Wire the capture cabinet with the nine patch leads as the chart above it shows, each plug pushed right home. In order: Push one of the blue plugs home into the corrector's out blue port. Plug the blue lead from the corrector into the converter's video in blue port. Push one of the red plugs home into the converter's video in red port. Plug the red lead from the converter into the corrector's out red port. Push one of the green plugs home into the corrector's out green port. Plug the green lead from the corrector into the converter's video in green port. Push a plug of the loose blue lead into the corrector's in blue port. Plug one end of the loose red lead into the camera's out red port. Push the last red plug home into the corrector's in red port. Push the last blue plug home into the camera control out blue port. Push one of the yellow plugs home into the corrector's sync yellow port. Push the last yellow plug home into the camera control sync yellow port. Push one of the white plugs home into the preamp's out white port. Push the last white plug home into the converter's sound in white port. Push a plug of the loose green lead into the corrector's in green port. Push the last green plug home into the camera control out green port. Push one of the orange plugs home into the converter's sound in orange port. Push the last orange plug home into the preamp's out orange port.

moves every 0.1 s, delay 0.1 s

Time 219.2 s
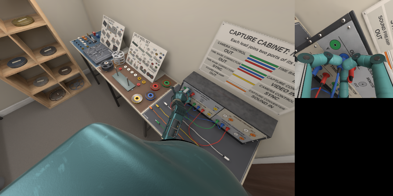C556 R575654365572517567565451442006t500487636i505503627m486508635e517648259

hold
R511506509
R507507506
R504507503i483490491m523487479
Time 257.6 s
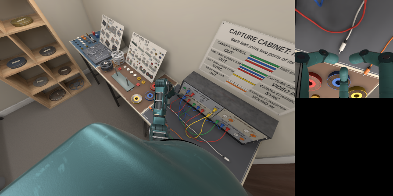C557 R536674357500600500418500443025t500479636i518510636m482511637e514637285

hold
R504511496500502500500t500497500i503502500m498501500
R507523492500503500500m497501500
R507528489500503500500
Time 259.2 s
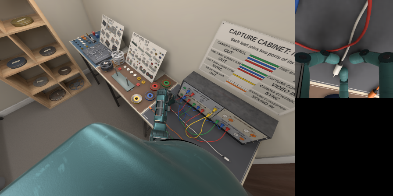C557 R539691353500600500415500447022t500482636i517510636m483510636e514641279

Rt500503500i496498500m504498500
Rt500503500i496498500m504498500
Rt500504500i496498500m504498500
Rt500499500i496498500m504498500
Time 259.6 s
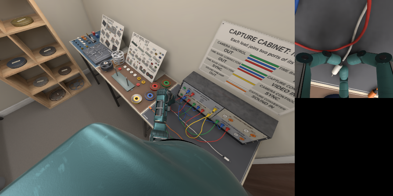C557 R539691353500600500415500447013t500485637i513507636m486508637e514641279

Ri496498500m499500500
Ri496498500
Ri496498500
Ri496498500
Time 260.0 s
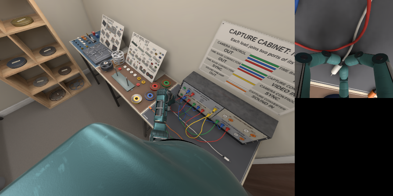C557 R539691353500600500415500447012t500483636i509505636m486508636e514641279

Ri496498500
Ri496498500
Ri496497500
Ri496497500
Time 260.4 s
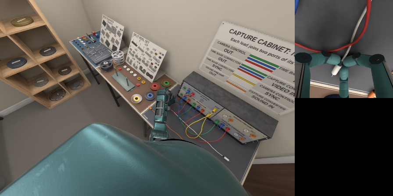C557 R539691353500600500415500447010t500483636i505503637m486508636e514641279

Ri495497500
Rt500502499i499499498m502499499
Rt500505498i496498496m505497497
Rt500507496i494496493m508496495
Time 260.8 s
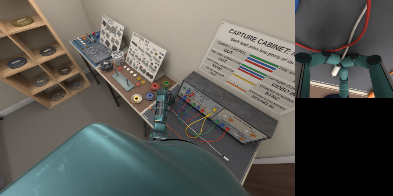C557 R539691353500600500415500447006t500484636i503502636m488507635e514641279

Ri493496494
Rt500506497m506497497
hold
R501500500t500504498i495497496m502499499
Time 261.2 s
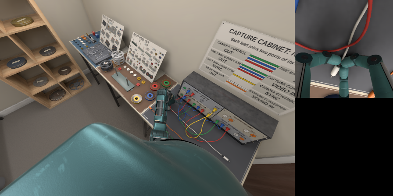C557 R539691353500600500415500447003t500485636i503502636m490506634e514641279

Rt500505498m502499499
hold
hold
R499495499
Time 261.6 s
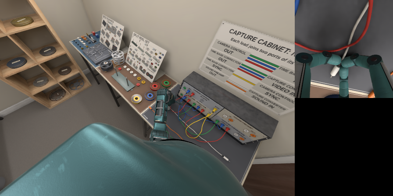C557 R539691353500600500415500447004t500485636i503502636m490506634e514641279

R497490496
R487485485500502500500m503498498
R477482471500505500500
R472480458500510500500
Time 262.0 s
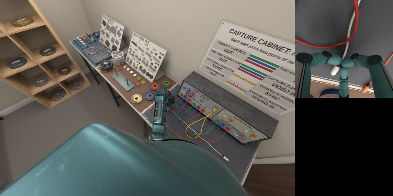C557 R532684344500600500412500452004t500485636i503502636m490506635e512643273

R473478448500516500500t500506497i493496495m504498498
R482479441500523500500i493496494m505497497
R495481437500527500500i492495494
R510484437505526498500t500507496
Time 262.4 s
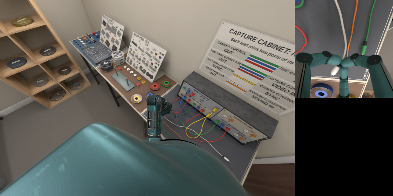C557 R526676322501600502402501479003t500485636i503502636m490506634e509648258

R524486438509523495500
R537488443508523496500
R546488448505524499500
R551489453503525501500
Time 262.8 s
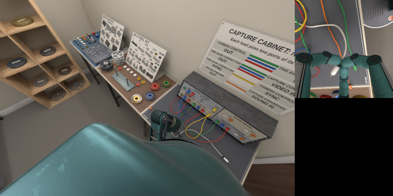C557 R543669295508599513402505519003t500485636i503502636m490506635e508649239

R554489456502525502500
R555489458503523503500
R556489459505522503500
R558488462508520503500
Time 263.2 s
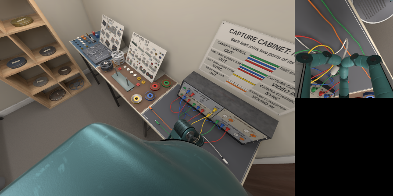C557 R564665279507598516412498547003t500485636i503502636m490506635e508649241

R559488464511518504500
R564488469514516505500
R570488473517516506500
R573489480520515509500
